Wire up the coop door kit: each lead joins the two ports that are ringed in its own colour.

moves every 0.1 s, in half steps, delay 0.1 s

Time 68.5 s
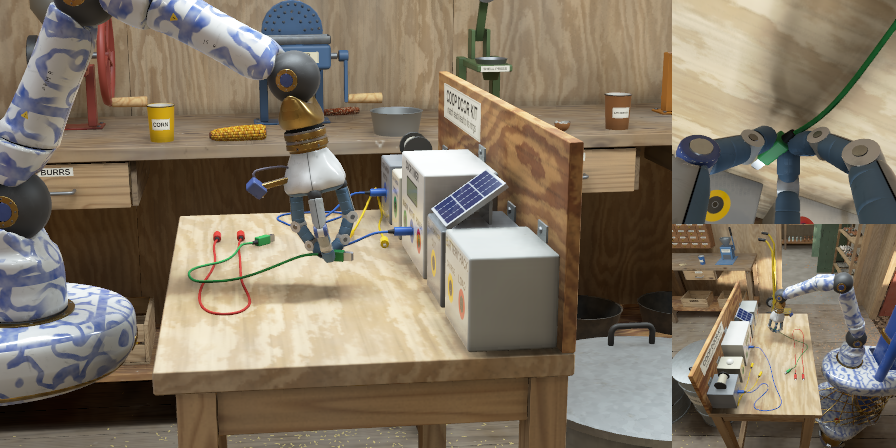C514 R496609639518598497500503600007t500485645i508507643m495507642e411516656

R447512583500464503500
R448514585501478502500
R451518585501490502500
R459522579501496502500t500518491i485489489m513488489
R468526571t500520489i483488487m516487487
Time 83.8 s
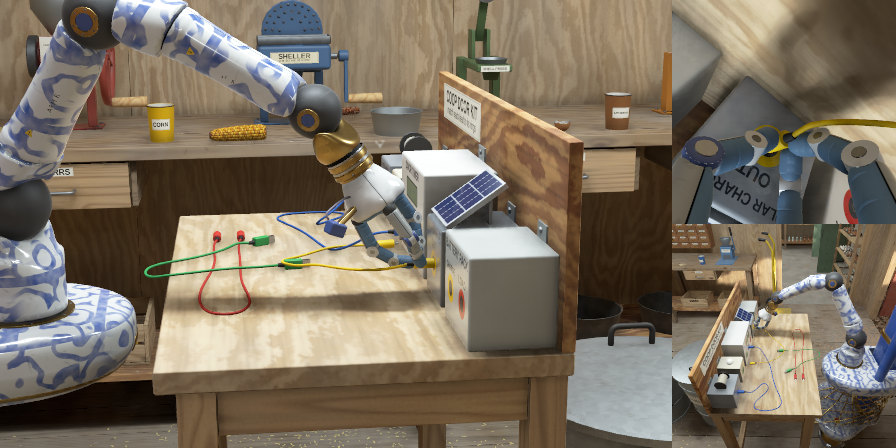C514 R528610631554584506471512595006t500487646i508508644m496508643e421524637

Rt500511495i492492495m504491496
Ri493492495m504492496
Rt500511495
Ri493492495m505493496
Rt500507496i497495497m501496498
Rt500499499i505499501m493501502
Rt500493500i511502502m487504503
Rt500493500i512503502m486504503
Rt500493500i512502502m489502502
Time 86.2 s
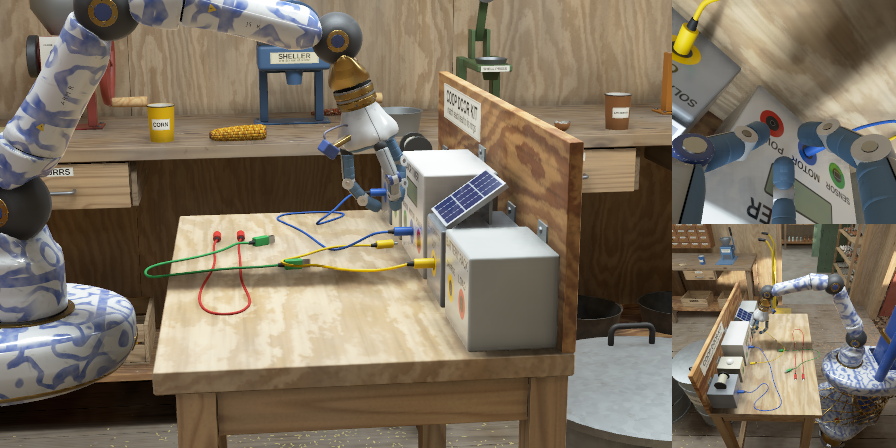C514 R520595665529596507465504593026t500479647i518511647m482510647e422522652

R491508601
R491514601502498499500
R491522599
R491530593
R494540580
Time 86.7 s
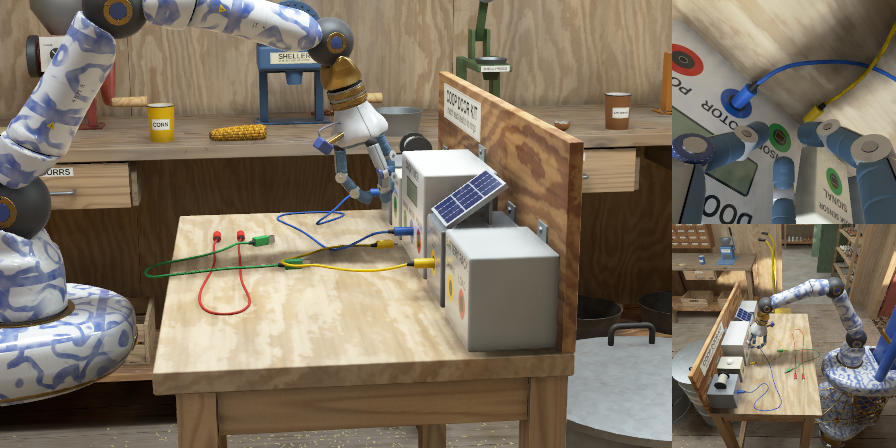C514 R517599690529595508463504593026t500479647i518511647m482510647e423522659

R496544561
R497538534
R499526514
R500512503
R500504500
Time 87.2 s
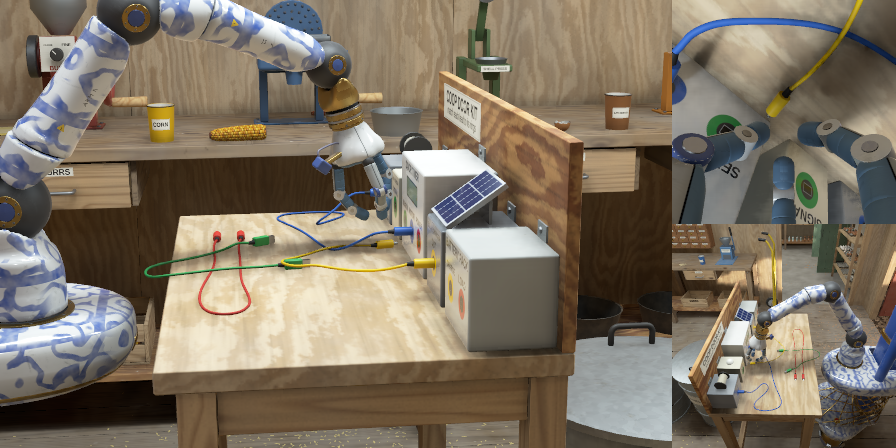C514 R516608701529595508463504593026t500479647i518511647m482510647e427525665

hold
hold
R503512495t500499500i501501500m498501500
R507528489500498500500
R507542489
R504550492499498498500i501500500
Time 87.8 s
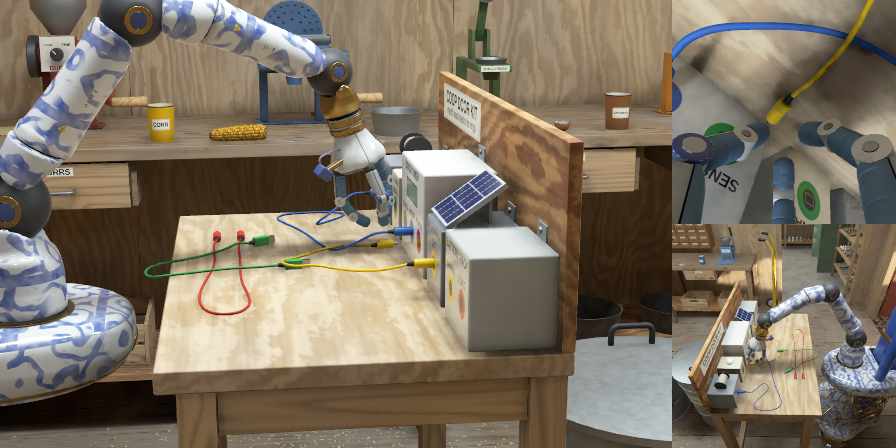C514 R517612700529595508463504593028t500478647i519511647m481511647e428526664

R502542493
R502526499t500503500i498498500m503498500
R500514500t500505498i496498498m505497498
Rt500510496i491495496m512494495
R502510499t500515493i485491492m519489490
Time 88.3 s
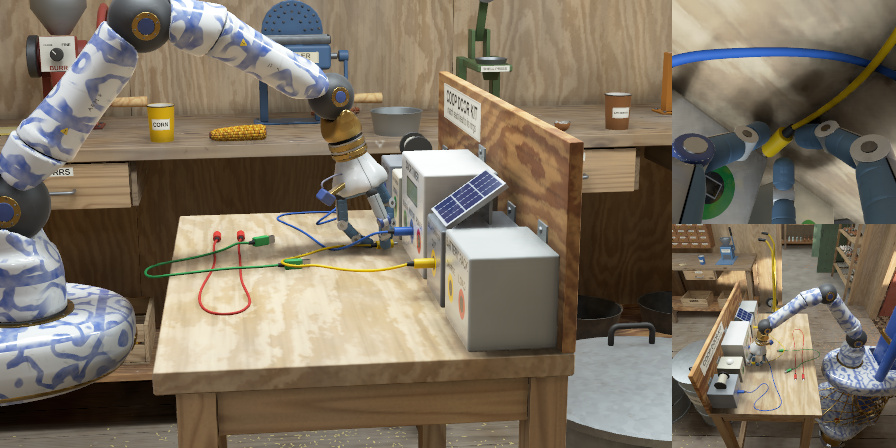C514 R517620699530595508462504592022t500480647i515509644m482510647e431528664

Rt500514493i485491492m518490490
R500506500t500518491i482488489m517488488
Ri483488489m515488488
R500508500t500518491
R500508500501500502500m515488488
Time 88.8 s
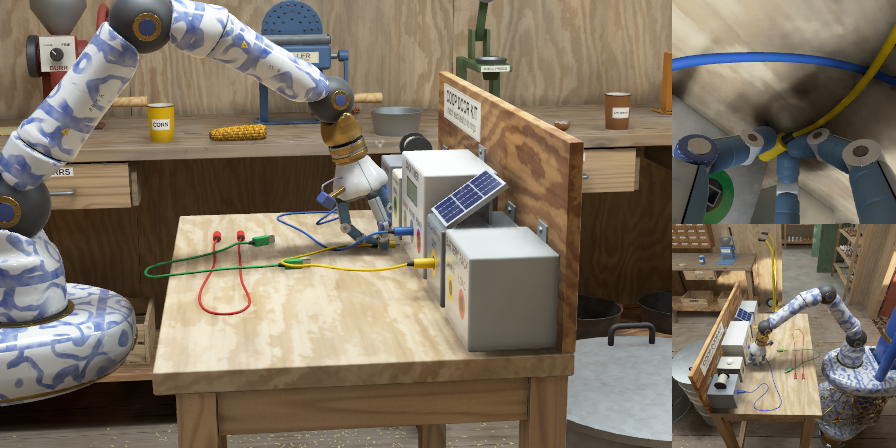C514 R518621699530595508462504592007t500485644i507507642m494507642e431528664

hold
hold
R496502501
R490494500
R482480500
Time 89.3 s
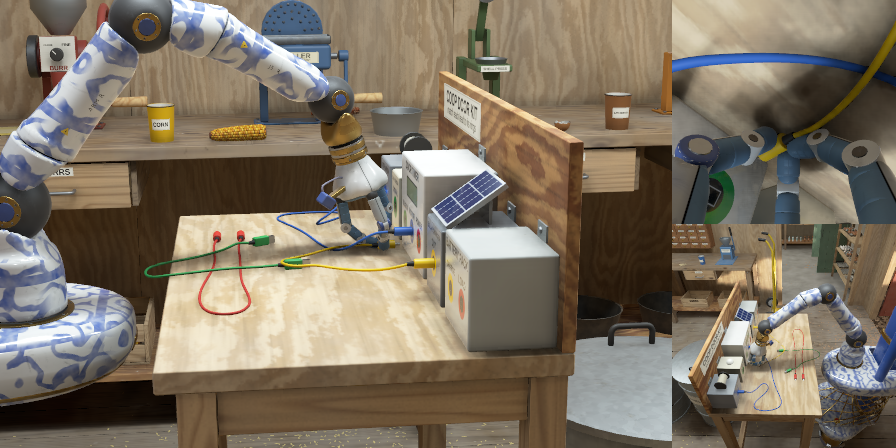C514 R518621699530595508462504592007t500485645i507508642m494508642e431528664

R480464498t500516492i487489490m512489490
R486460499t500513494i491491494m508491494
R494464499
R499474498
R500484500m509491493
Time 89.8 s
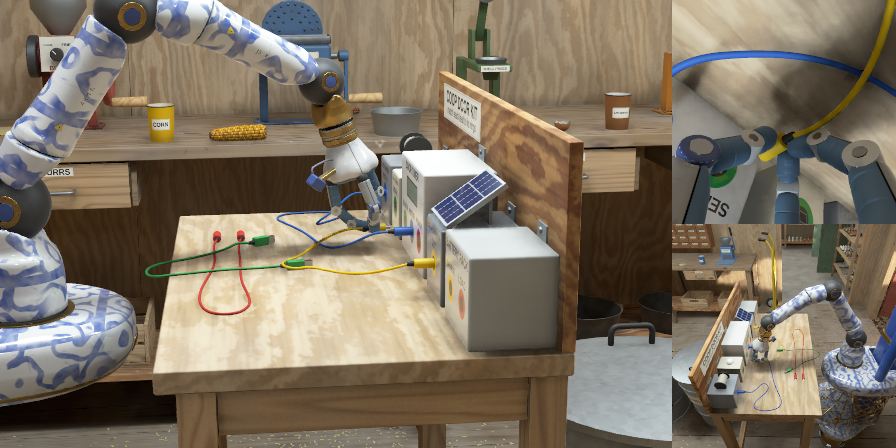C514 R514613699530595508462504592007t500485645i507508643m494507643e426524663

hold
R500498500
hold
hold
R501488492
R502474480
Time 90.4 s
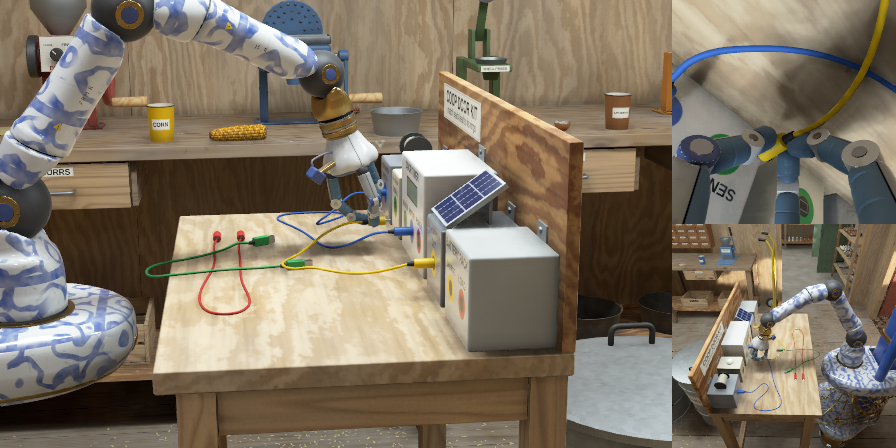C514 R514611698530595508462504592007t500485645i507508643m494508643e425524663

R502466452498502501500
R501464423498504504500
R502470405498504504500
R504478398498504504500
R506484394
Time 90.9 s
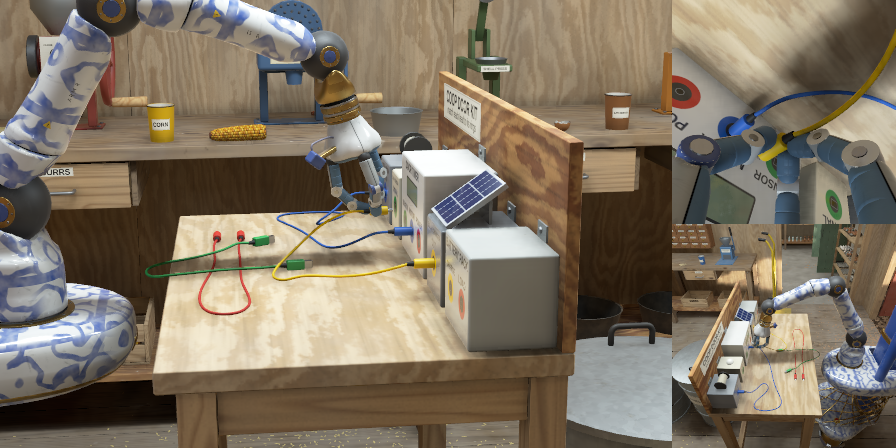C514 R514602680528596506464504593007t500485645i507508643m494507643e421521657

R506490394497502503500
R506494394497504503500
R506498394
R507500393499502498500
R508502394499504496500
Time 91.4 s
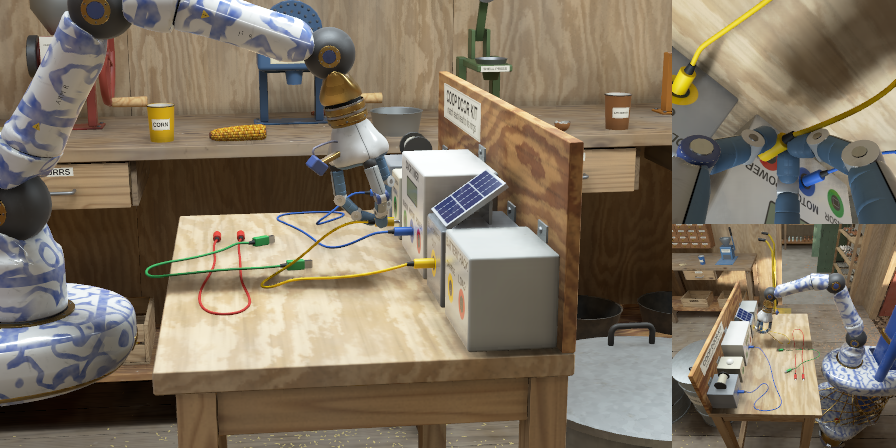C514 R516600650526596505466505594007t500485645i507508643m494507643e420521648

R508504394499502496500
R510506393499502496500
R511512395499502493500
R513516396500502490500
R515520399500502490500
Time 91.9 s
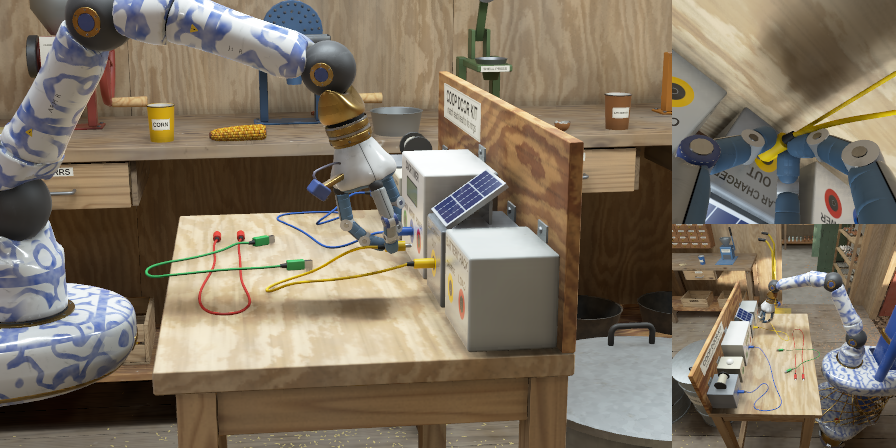C514 R519602621531595504468506595007t500485645i507508643m494507643e422525637

R519526407500500490500t500515493i489490492m510490492
R522530427500500490500t500514493i490491493m509491493
R522530448500500490500t500516492i488489491m511489491
R518526472t500518490i485488489m514488489
R512520490499500496500t500520489i483486487m516487487
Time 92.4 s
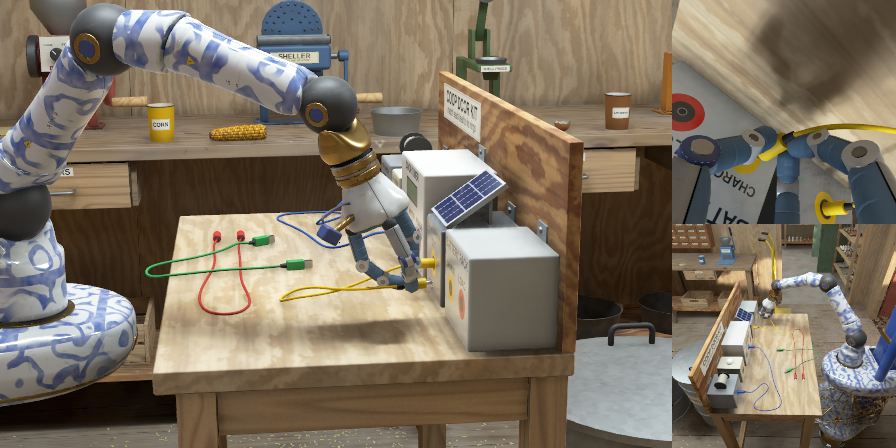C514 R525610600539592505469508595007t500485646i507508643m494507643e426532625

R506510498t500514493i489490493m510490493
Ri490491493
hold
Ri490490493
R501498502
R506496501
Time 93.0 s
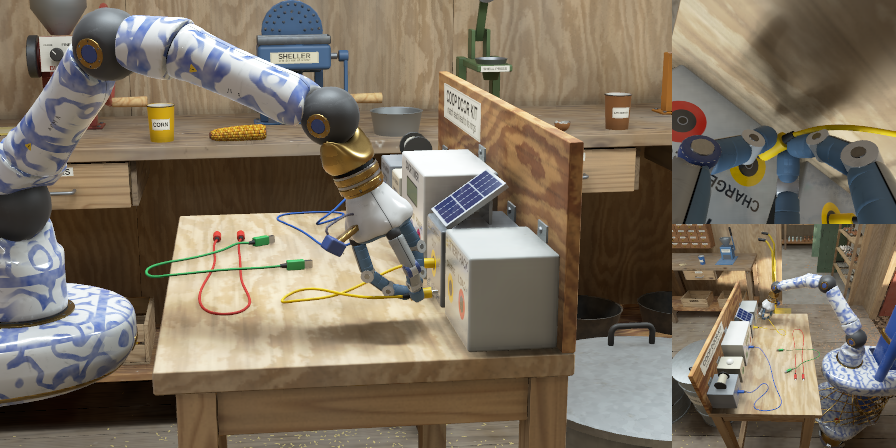C514 R526612600541591504469509595007t500485646i507508643m494507643e427533624

R508494501500500503500
R511492501
R511494501500498503500
R508498501
R508500501
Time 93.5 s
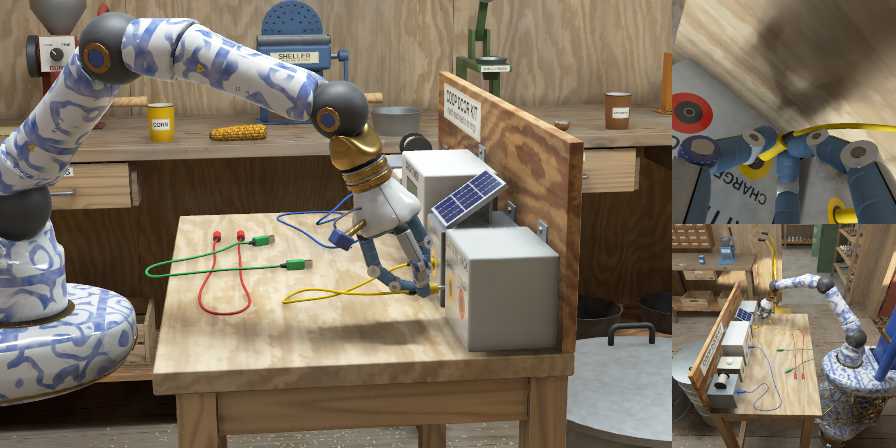C514 R528610600539592505468509594007t500485646i507508643m494507643e430536624

R507500502
R504500502
R504500502
hold
R501502502
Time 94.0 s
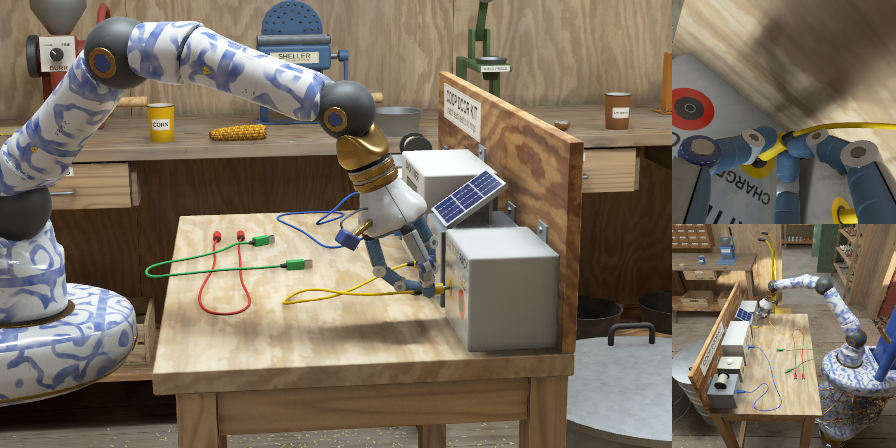C514 R530611600539592505468509594007t500485646i507508643m494507643e431537624

R501502502
R501498502500500497500
R501496502501500494500
R502494499501500492500
R502494499501500486500t500516492i488489491m511490491
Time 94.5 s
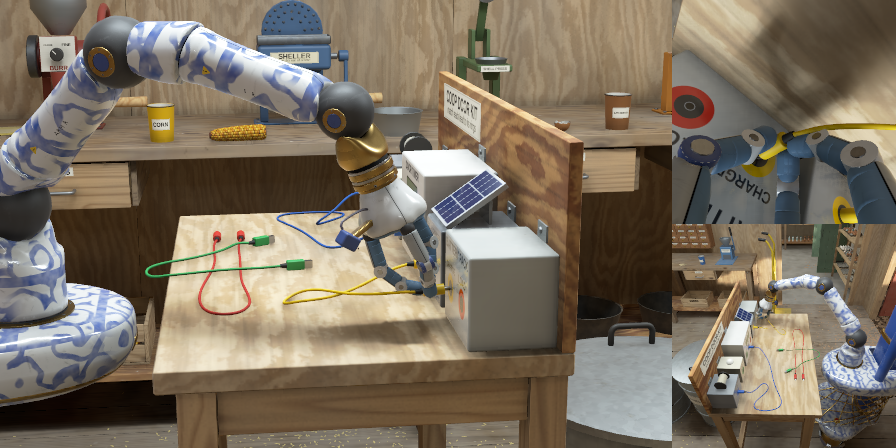C514 R530610601541591505469509595007t500485646i507507643m494507643e429535624

R499496498502500480500t500518491i485488489m513488489
R499498498502500480500t500520489i483487487m515487487
R499498498501500489500t500521488i482486486m516486486
hold
hold
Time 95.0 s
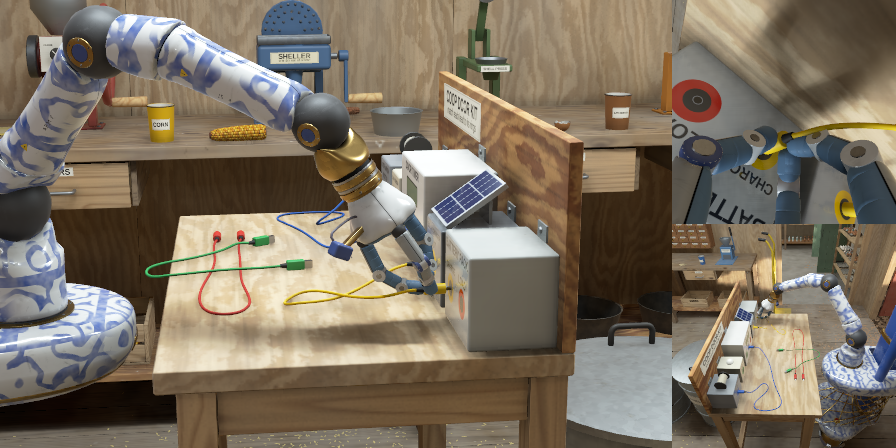C514 R530610600552585506470512595006t500486646i507507643m495507643e424532622

R506498501t500524486i478484482m519484483
R508500501t500527483i474482477m523482478
R511500501t500527482i473482476m523482477
R513500503t500527482m523481477
R514500504i472481475
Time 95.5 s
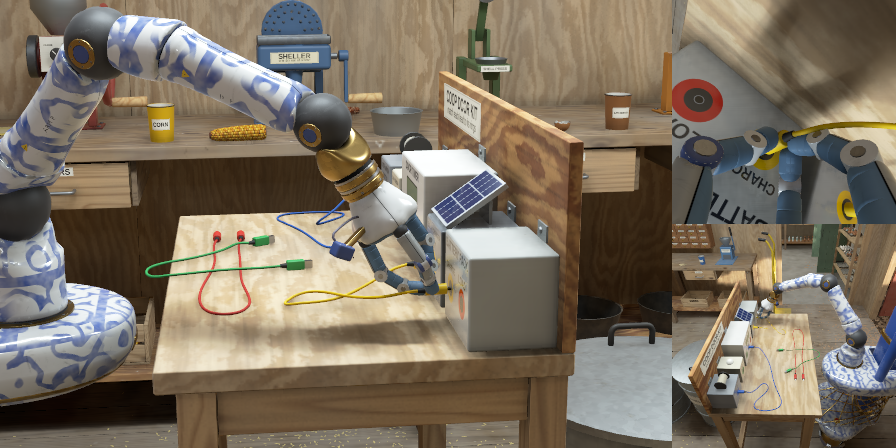C514 R531610600552585506470512595006t500487645i508507644m497508643e425533622

R515502503
R518502503
R517504504
R514502504
R515504503
